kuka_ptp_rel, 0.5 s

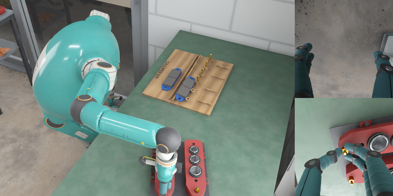R joints 106 130 -80 70 109 -96 -105, 296 -718 921, 0 0 -100, 29 96 0, 2, tips 0 -11 145, 12 9 146, -12 7 146. L joints 11 38 -45 66 -164 26 -46, 85 353 217, 0 1 -100, 0 -100 -1, 126, tips 0 75 145, 12 -74 147, -12 -74 147. Torso joints 309. Base. Camera 191 -1252 1812, 7 73 -68, 100 -10 0

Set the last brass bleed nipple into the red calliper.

R: PTP_REL {A1 -3.97, A2 0.82, A3 1.48, A4 0.96, A5 2.11, A6 1.56, A7 59.49}
R: GRIP(0.0)
